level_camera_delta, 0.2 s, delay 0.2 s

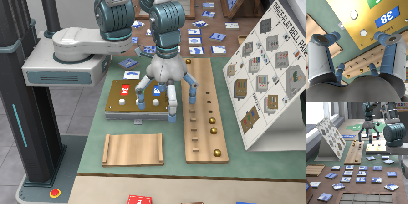R 22 649 881, -1 100 0, 99 1 17, 128, tips 0 -72 158, 73 0 158, 0 74 158, -74 0 158. Base. Camera 725, -2 59 80, 100 3 0

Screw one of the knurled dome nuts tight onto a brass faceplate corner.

R578513407500462499467t500519500i481500500m500483500r518500500 B500500500
